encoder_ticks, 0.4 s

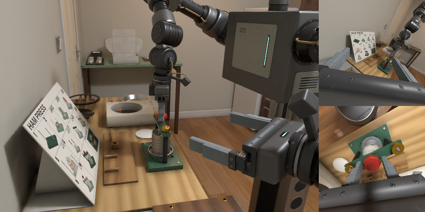R joints 118 1 -129 113 -45 12 -143, 442 -56 1017, 0 1 -100, 32 95 1, 51. L joints 10 64 15 97 -59 44 -123, 497 418 1179, 45 -89 -7, -89 -45 9, 110. Torso joints 808. Camera 716 763 1364, -29 -89 -34, -95 30 2
3391,2054,585,3337,1537,2185,416,51,2160,2772,2218,3150,1372,2549,654,110,808

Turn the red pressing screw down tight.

3399,2047,571,3336,1555,2190,203,51,2160,2772,2217,3151,1372,2548,655,110,808
